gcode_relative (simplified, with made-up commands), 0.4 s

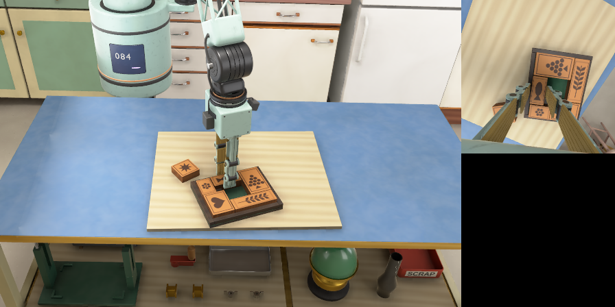R 750 360 61, 0 0 -100, 94 35 0, 45. Camera 1757 338 924, -79 3 -62, 1 100 3

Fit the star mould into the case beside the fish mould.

G91 G1 X0.3 Y-0.7 Z5.9
